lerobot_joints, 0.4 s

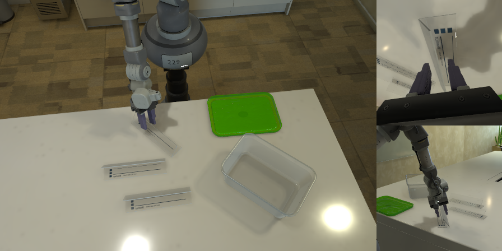R joints 35 42 16 117 9 1 -77, 521 -152 49, 41 2 -91, -63 73 -26, 36. Torso joints 314. Camera 1149 -66 993, -53 6 -84, 12 99 0
{"j1.pos": 35.0, "j2.pos": 42.3, "j3.pos": 16.5, "j4.pos": 116.7, "j5.pos": 9.1, "j6.pos": 0.6, "j7.pos": -77.0, "grip.pos": 38, "t1.pos": 313.7}

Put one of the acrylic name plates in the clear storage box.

{"j1.pos": 34.9, "j2.pos": 42.3, "j3.pos": 16.4, "j4.pos": 116.5, "j5.pos": 9.1, "j6.pos": 0.7, "j7.pos": -76.9, "grip.pos": 0, "t1.pos": 313.6}
